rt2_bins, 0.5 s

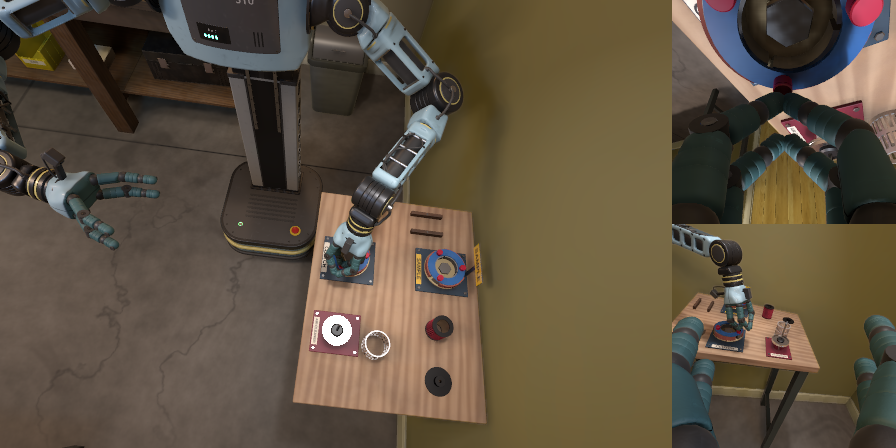R 533 -101 306, 15 99 -7, 95 -12 29, 112, tips 19 -66 131, 19 66 131, -19 66 131, -19 -66 131. L 510 294 80, 37 -18 -91, 42 91 0, 0, tips 18 5 131, 19 -6 131, -19 -5 132, -19 6 131. Base. Camera 803 239 906, -44 4 -90, -10 99 9

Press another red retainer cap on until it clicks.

0 127 128 129 128 128 128 0 128 128 128 128 128 128 128 128 128 128 128 128 105 171 128 127 128 159 255 128 128 128 128 128 128 128 128 128 128 128 128 128 128 128
